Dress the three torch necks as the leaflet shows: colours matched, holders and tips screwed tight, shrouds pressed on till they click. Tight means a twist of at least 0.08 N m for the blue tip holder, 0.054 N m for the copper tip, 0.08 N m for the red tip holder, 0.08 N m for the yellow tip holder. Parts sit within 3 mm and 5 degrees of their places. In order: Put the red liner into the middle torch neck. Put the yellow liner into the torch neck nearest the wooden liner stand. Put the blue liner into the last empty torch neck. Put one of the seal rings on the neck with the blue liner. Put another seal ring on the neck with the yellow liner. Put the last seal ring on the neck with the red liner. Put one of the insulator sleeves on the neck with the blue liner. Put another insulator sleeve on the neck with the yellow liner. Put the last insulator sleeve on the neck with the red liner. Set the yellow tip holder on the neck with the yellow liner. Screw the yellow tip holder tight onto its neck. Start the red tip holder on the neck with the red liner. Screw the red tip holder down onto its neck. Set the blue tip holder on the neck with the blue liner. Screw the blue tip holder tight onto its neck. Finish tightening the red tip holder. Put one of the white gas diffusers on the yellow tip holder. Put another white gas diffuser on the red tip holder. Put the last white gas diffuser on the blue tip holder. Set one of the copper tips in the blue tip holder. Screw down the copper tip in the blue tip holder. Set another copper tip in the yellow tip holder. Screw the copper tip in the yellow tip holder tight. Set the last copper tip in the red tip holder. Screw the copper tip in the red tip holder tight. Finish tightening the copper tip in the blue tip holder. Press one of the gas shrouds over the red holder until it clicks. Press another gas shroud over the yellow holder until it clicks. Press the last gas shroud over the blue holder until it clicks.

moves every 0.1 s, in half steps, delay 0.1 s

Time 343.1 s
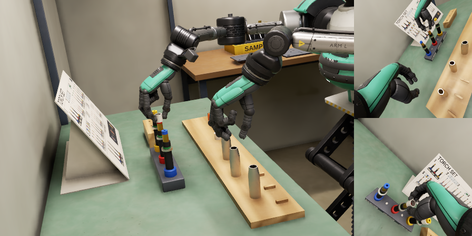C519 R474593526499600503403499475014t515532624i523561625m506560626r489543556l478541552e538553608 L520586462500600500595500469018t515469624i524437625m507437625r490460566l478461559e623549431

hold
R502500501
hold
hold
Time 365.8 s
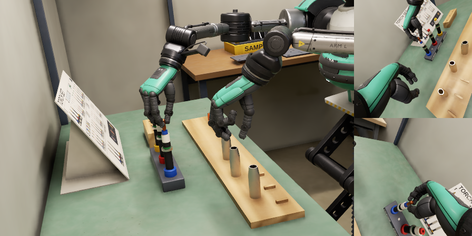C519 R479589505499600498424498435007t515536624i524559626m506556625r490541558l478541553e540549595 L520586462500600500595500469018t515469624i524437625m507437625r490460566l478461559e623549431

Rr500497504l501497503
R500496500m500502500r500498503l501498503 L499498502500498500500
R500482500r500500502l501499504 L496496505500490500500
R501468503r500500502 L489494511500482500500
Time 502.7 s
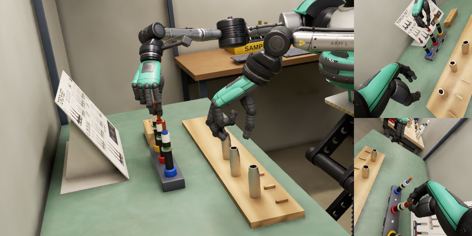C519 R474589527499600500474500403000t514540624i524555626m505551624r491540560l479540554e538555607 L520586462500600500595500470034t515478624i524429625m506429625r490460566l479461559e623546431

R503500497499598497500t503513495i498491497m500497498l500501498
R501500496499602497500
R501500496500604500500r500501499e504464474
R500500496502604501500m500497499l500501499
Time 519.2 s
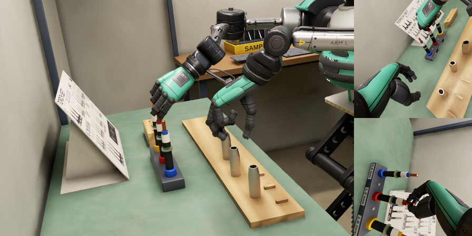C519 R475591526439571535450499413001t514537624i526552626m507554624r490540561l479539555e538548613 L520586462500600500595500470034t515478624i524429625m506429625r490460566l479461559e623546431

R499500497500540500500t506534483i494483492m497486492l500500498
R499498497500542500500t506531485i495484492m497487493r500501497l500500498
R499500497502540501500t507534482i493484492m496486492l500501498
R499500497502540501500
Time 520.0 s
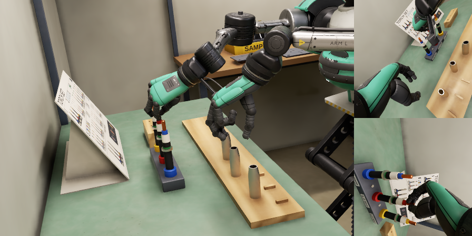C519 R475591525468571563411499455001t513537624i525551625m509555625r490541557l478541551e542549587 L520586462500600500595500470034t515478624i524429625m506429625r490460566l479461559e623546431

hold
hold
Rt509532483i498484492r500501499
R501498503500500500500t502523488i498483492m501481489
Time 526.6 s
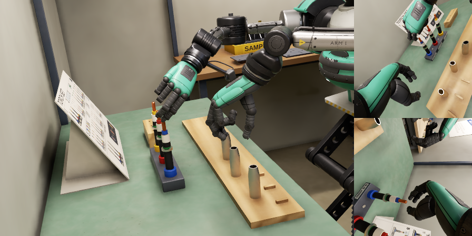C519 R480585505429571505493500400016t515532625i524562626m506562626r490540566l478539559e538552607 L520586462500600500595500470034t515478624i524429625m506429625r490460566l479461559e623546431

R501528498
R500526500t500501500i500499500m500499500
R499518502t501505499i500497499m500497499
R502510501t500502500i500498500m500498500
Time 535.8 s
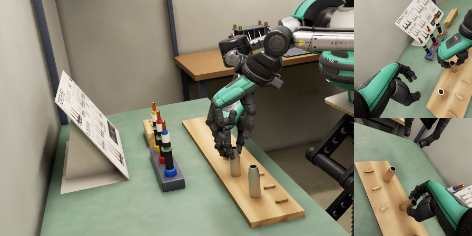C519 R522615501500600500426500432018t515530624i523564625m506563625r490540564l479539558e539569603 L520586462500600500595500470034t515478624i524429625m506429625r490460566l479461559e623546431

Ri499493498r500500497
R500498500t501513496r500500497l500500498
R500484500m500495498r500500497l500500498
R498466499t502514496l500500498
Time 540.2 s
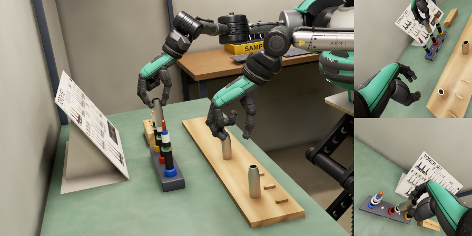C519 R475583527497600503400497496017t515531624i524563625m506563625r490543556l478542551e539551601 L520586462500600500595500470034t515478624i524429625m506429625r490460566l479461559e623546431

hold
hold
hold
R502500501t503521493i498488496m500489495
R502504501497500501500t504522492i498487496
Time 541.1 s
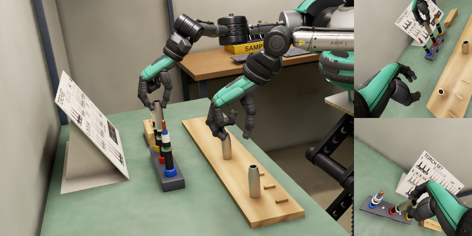C519 R475585526497600502400497495017t515531624i524563625m507563625r490543556l478542551e539553602 L520586462500600500595500470034t515478624i524429625m506429625r490460566l479461559e623546431

R500508500500484500500
R499504502500452500500
R500502504500424500500e495514558
R500502504498412499500
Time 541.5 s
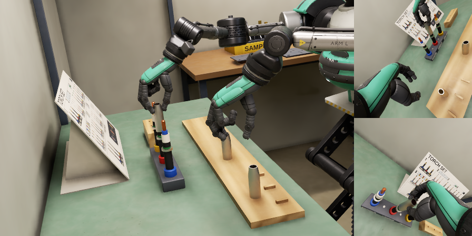C519 R475587526497600502402497480017t515531624i524563625m507563625r490543556l478542551e538554606 L520586462500600500595500470034t515478624i524429625m506429625r490460566l479461559e623546431

R499500502498410499500
R497498501498412499500
R500500500497428501500
R500504500497460501500
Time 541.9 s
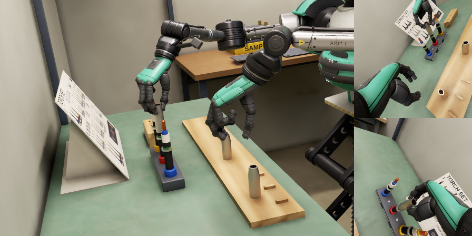C519 R475588527496600501432498426017t515531624i524563625m507563625r490543556l478542551e538558613 L520586462500600500595500470034t515478624i524429625m506429625r490460566l479461559e623546431

R500506500
R500506500
R502506501
R502508501
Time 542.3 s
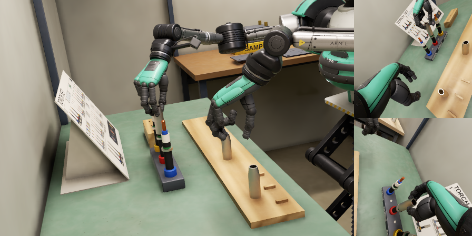C519 R474589527496600499447497416017t515531624i524563625m507563625r490543556l478542551e538560613 L520586462500600500595500470034t515478624i524429625m506429625r490460566l479461559e623546431

R502508501500516500500
R500504500500550500500e501488509
R502502501500578500500
R503500499500588500500
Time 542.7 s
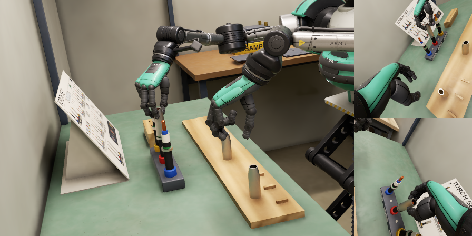C519 R475591527496600500434497425017t515531624i524563625m507563625r490543556l478542551e538560614 L520586462500600500595500470034t515478624i524429625m506429625r490460566l479461559e623546431

R503500497500588500500
R501500496502588501500e502476443
R501502498502572501500
R501506498502540501500
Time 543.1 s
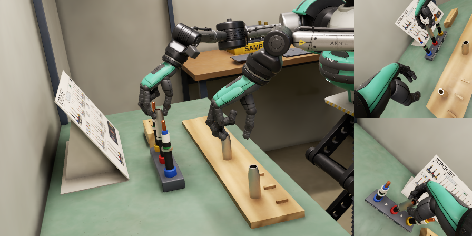C519 R475591527497600501402497478017t515531624i524563625m507563625r490543556l478542551e538556608 L520586462500600500595500470034t515478624i524429625m506429625r490460566l479461559e623546431

R502512501
R502516501
R500520500
R500524500
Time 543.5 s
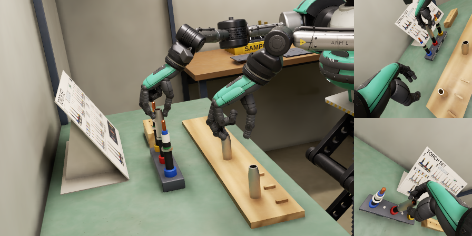C519 R475591527496600502400496496017t514531624i524563625m507563625r490543556l478542551e538555603 L520586462500600500595500470034t515478624i524429625m506429625r490460566l479461559e623546431

R498500499500500500500
R500500500501500498500
hold
hold
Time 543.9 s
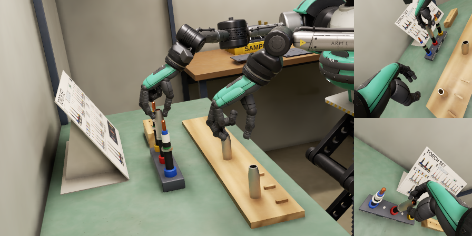C519 R475591527495600502400496497017t514531624i524563625m507563625r490543556l478542551e538555603 L520586462500600500595500470034t515478624i524429625m506429625r490460566l479461559e623546431

hold
hold
R500496500501498498500
R502494501t505522493i498487495m499488495
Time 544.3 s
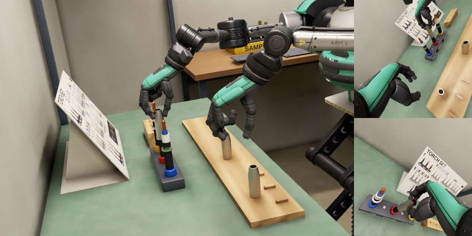C519 R475591527496600502400496496017t514531624i524563625m507563625r490543556l478542551e538555603 L520586462500600500595500470034t515478624i524429625m506429625r490460566l479461559e623546431

hold
R503494499
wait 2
R502496501t502511497i498493498m500494498
R502498501t500499500i500499500m500499500
Ri500501500m500501500
Rt500499500i500501500m500502500
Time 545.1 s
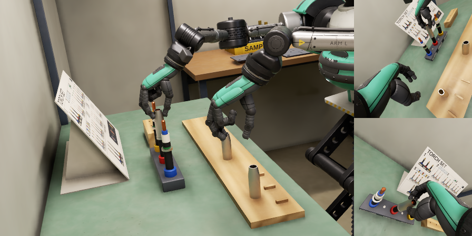C519 R475591527497600502400497495018t515530624i524563626m506563625r490543556l478542551e538555603 L520586462500600500595500470034t515478624i524429625m506429625r490460566l479461559e623546431

Rt500498500i500502500m500502500
Rt500497500i500502500m500503500
Rt500493500i500507500m500507500r500498504l500499503
R500500500i499506500m500506500
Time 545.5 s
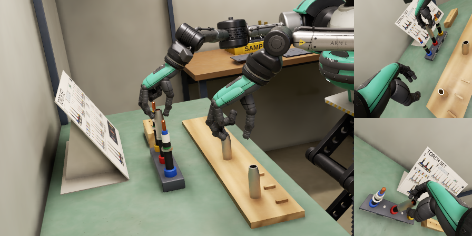C519 R475591527497600502400497495024t514527624i525566626m506567626r490543556l478542551e538555603 L520586462500600500595500470034t515478624i524429625m506429625r490460566l479461559e623546431

Ri499504500m500503500r500498507l501498506
R500498500r500500504l500499504
R500488500r500500504l500500503
R500470500l500500502
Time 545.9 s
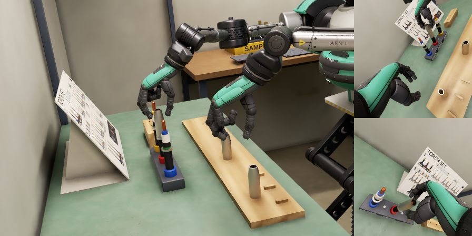C519 R475591527497600502400497495034t514522624i524571626m506571626r490541562l478540557e538555603 L520586462500600500595500470034t515478624i524429625m506429625r490460566l479461559e623546431

R506456500500496500500r500500502
R513448501501492498500r500500502
R529460502501482498500l501500501
R548486503501470498500r500499501
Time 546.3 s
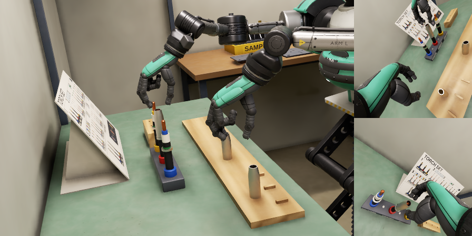C519 R477581526497600502400497491034t514522624i524571626m506571626r490541565l478540558e539552603 L520586462500600500595500470034t515478624i524429625m506429625r490460566l479461559e623546431

R564510505499464497500r500499501e497512559
R576522503499462497500l500499501e499516559
R582528503499462497500
R587532503500462496500
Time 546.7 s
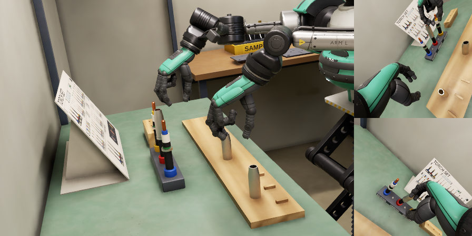C519 R491584527497600501406498466034t514522624i524571626m506571626r490540566l479539559e538553614 L520586462500600500595500470034t515478624i524429625m506429625r490460566l479461559e623546431

R585536502500462496500
R585544502500462496500
R580560503499464497500e509530540
R573574504499470497500
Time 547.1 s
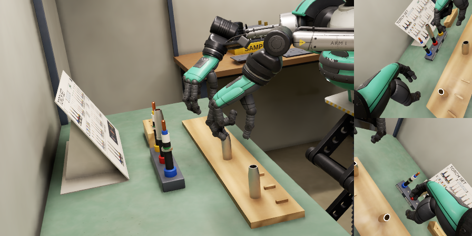C519 R508592527499600500419499442034t514522624i524571626m506571626r490540566l479539560e539560624 L520586462500600500595500470034t515478624i524429625m506429625r490460566l479461559e623546431

R556570504501482498500
R538554502501492498500
R522532500
hold
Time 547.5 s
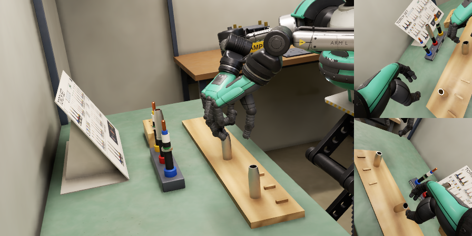C519 R519605528499600500426500433034t514522624i524571626m506571626r490540566l479539560e541566629 L520586462500600500595500470034t515478624i524429625m506429625r490460566l479461559e623546431

hold
hold
R500500500
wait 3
R500508500t501501500i500499500m500499500
R498518499498498499500t501506499i500496499m500497499r500500499l500501499
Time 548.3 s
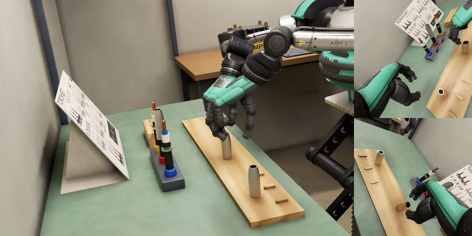C519 R520606528500600500426500433034t514522624i524571626m506571626r490540566l479539560e541567629 L520586462500600500595500470034t515478624i524429625m506429625r490460566l479461559e623546431

R498528499t500502500i500497500m500498500r499500500l500501500
R498530499t500504499i500497499m500497499r500500499
R500528500t500499500i500500501m500500501r500500501
R502522501t500501500i500498500m500498500
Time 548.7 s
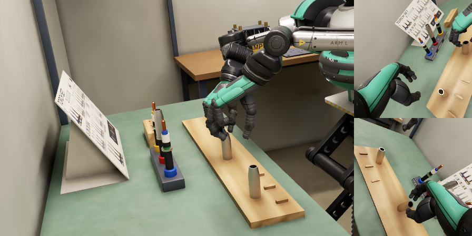C519 R519611527500600500427500432028t515525624i524568625m506569625r490540566l478540559e542570630 L520586462500600500595500470034t515478624i524429625m506429625r490460566l479461559e623546431

R502516501t500502500i500496500m500495500
R500510500t500503501i500494500
Rt500503501i500495500m500495500
Rt500499500i500495500m500495500
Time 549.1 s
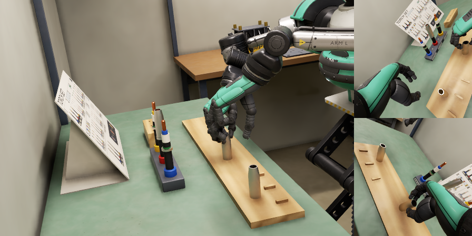C519 R519615527500600500427500432022t515527624i524564625m506564625r490540567l478540560e542572630 L520586462500600500595500470034t515478624i524429625m506429625r490460566l479461559e623546431

Ri500499500m500495500
Rt501508498i499496499m500498499r500500499
Rt501517496i499495498m500497498r500500497l501500498
Rt502523494i499492497m500494496
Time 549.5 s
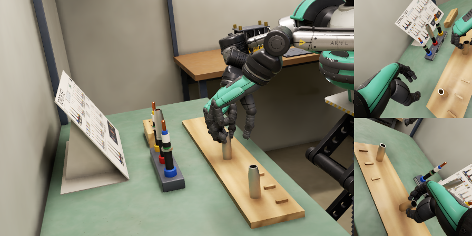C519 R519615527500600500427500432020t515526624i524562626m506561626r490540566l478540560e542572630 L520586462500600500595500470034t515478624i524429625m506429625r490460566l479461559e623546431

Rt502520494i499491497m500492496r500500497l501500497
Ri498490497m499491496r500500497
R500496500r500500497l500500498
R500484500r500500497l500500498
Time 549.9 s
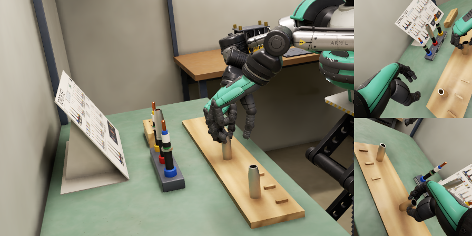C519 R519615527500600500427500432017t515530624i524562625m506562625r490540563l479540557e542572630 L520586462500600500595500470034t515478624i524429625m506429625r490460566l479461559e623546431

R499466502
R494438504500498500500t501517495i499489496r500500497l500501498e494466500
R487416506
R475406510500494500500r500501497l500501498
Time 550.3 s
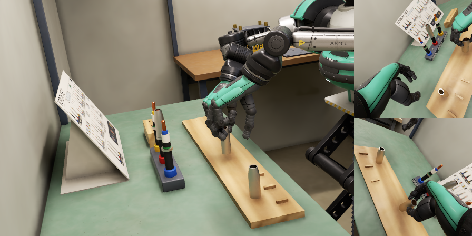C519 R519608528500600500427500432017t516530624i524562626m505562625r490540560l479540554e541568630 L520586462500600500595500470034t515478624i524429625m506429625r490460566l479461559e623546431

R464412516501490498500
R448420523500488500500i498491497l500501498
R438426528500488500500
R429436531500486500500r499501499
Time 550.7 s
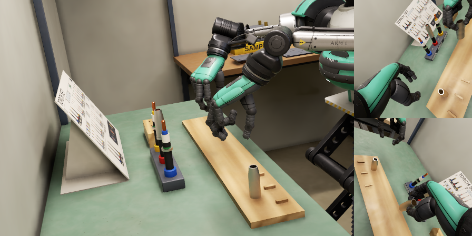C519 R511590531500600500431500428017t515530624i524561625m505562625r490541557l478541552e541561631 L520586462500600500595500470034t515478624i524429625m506429625r490460566l479461559e623546431

R423442533500486500500
R421444534500486500500e500474496
R418444535499484502500r500502499
R416446537499484502500
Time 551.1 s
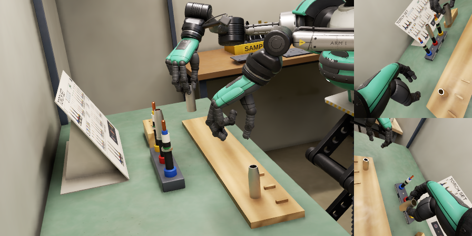C519 R496577538501600500439501421017t515530624i524561625m505562625r490541556l478542551e541556631 L520586462500600500595500470034t515478624i524429625m506429625r490460566l479461559e623546431

R418454537499486502500
R421466534499488502500
R429482531502488501500
R447504523
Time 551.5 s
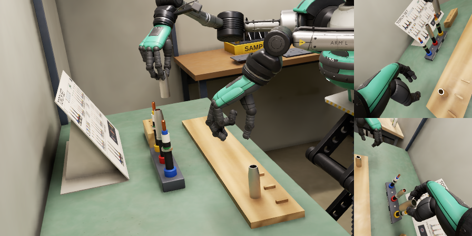C519 R478568545500600500447500415017t515530624i524561625m505562625r490543556l478542551e540552625 L520586462500600500595500470034t515478624i524429625m506429625r490460566l479461559e623546431

R466514515499498502500
R484514509
R494504504
R500500500t500518495
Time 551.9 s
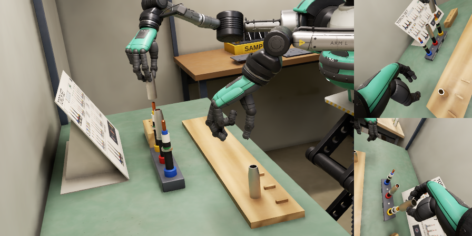C519 R470570549500600500450500413017t515530624i524561625m505562625r490543556l478542551e539551622 L520586462500600500595500470034t515478624i524429625m506429625r490460566l479461559e623546431

hold
hold
hold
R503500499
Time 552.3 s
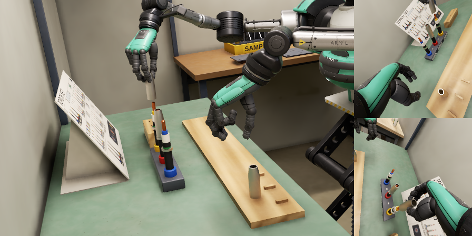C519 R470570549500600500450500413017t515530624i524561625m505562625r490543556l478542551e539552622 L520586462500600500595500470034t515478624i524429625m506429625r490460566l479461559e623546432

R503504497498500499500
R503512499
R502522501
R500532500
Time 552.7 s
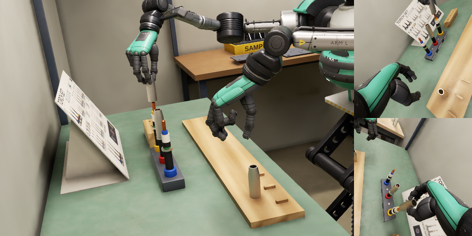C519 R470572549500600499450499413017t515530624i524561625m505562625r490543556l478542551e539553622 L520586462500600500595500470034t515478624i524429625m506429625r490460566l479461559e623546431

R500538500498500499500
R500536500
R502528501
R502520501e498504506
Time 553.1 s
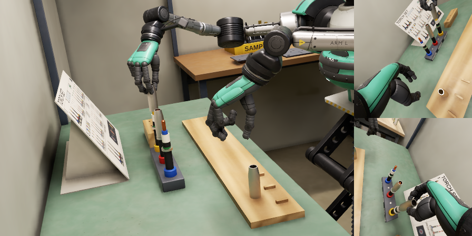C519 R470579549501600498450499413017t515530624i524561625m505562625r490543556l478542551e539557624 L520586462500600500595500470034t515478624i524429625m506429625r490460566l479461559e623546431

R500512500500506500500e501498509
R500506500500536500500
R500500500500572500500
R502500501501590498500
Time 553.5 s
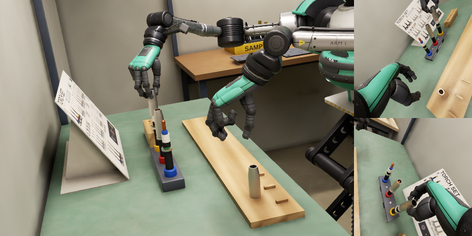C519 R470582549501600499436499423017t515530624i524561625m505562625r490543556l478542551e539557626 L520586462500600500595500470034t515478624i524429625m506429625r490460566l479461559e623546431

R503500499502592501500
R501500496502592501500
R499502497502588501500
R501502498500558500500
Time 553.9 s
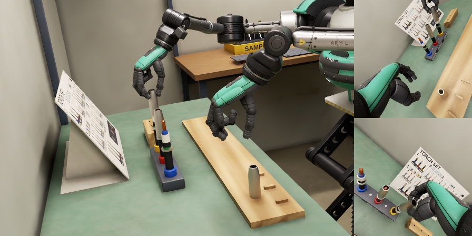C519 R470582548500600498402500479017t515530624i524561625m505562625r490543556l478542551e539554626 L520586462500600500595500470034t515478624i524429625m506429625r490460566l479461559e623546431

R500504500
hold
hold
hold
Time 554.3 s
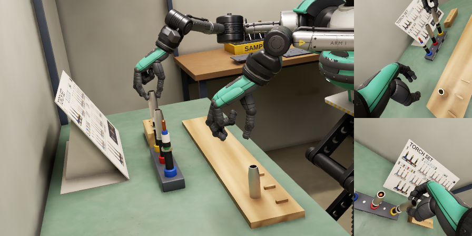C519 R470583548499600498400499496017t515530624i524561625m505562625r490543556l478542551e539554622 L520586462500600500595500470034t515478624i524429625m506429625r490460566l479461559e623546431

R503498499502500501500
hold
hold
Rt502521493i497489496m501489495
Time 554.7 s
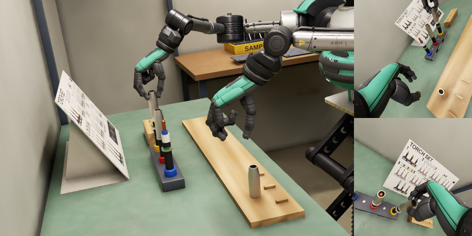C519 R470583548499600499400499496017t515530624i524561625m505562625r490543556l478542551e539554621 L520586462500600500595500470034t515478624i524429625m506429625r490460566l479461559e623546431

R500504500t502523492i497488496m500488495
R502508501e499498502
R502512501e500498504
R500510500m500488494
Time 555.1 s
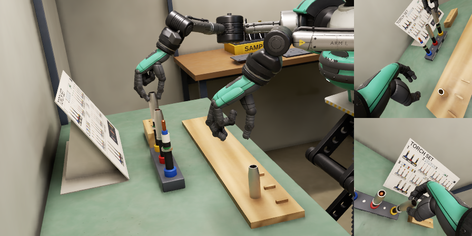C519 R470585548499600499400499496017t515530624i523561625m505562625r490543556l478542551e539554622 L520586462500600500595500470034t515478624i524429625m506429625r490460566l479461559e623546431

R500510500
R502510501500494500500
R502506501500464500500
R499502502499432497500
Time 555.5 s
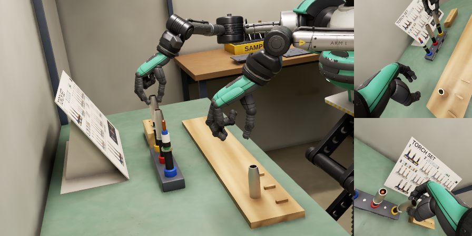C519 R470587548499600499400499492017t515530624i523561625m506562625r490543556l478542551e539554622 L520586462500600500595500470034t515478624i524429625m506429625r490460566l479461559e623546431

R499502502498416499500
R499502502498412499500
R499502502498412499500
R500500500497416501500e497508490
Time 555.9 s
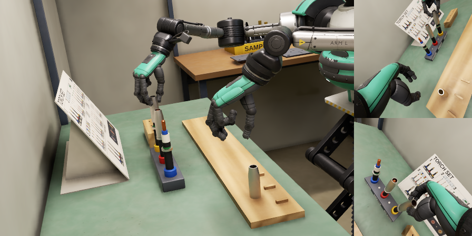C519 R470587549501600500422500437017t515530624i523561625m506562625r490543556l478542551e540558628 L520586462500600500595500470034t515478624i524429625m506429625r490460566l479461559e623546431

R501502498497446501500
R500504500
R502508501
R501506503
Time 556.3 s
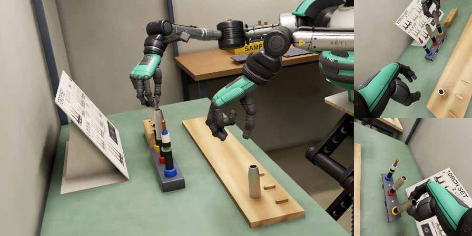C519 R470589548501600499446500416017t515530624i523561625m506562625r490543556l478542551e540560627 L520586462500600500595500470034t515478624i524429625m506429625r490460566l479461559e623546431

R501506503
R500506500500506500500
R500506500500536500500
R500502500502568501500
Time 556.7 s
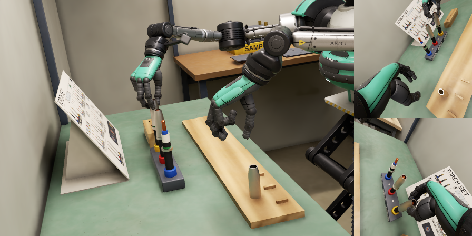C519 R470590548501600499442500418017t515530624i523561625m506562625r490543556l478542551e540560627 L520586462500600500595500470034t515478624i524429625m506429625r490460566l479461559e623546431

R502502501502584501500
R503500499500588500500
R501500498500588500500
R501500498502582501500e492482459
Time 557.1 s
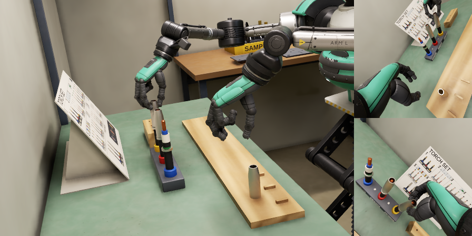C519 R470591549500600498406500465017t515530624i523561625m506562625r490543556l478542551e540558628 L520586462500600500595500470034t515478624i524429625m506429625r490460566l479461559e623546431

R501504498502554501500
R500510500
R502514501
R502518501
